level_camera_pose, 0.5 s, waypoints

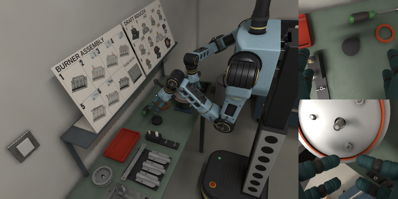R 178 770 1023, 6 100 2, -27 0 96, 19, tips 19 -18 109, 19 18 109, -19 18 109, -19 -18 109. L -30 691 835, -38 87 33, 65 0 76, 112, tips 19 66 131, 19 -66 131, -19 -66 131, -19 66 132. Base. Camera 876, -8 62 78, 99 13 0
R544692506506600502473500596019t500500500i500500500m500500500r500500500 L493673459462587533565500576112t500500500i500500500m500500500r500500500 B500500500

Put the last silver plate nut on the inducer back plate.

R556695515500600498404500527019
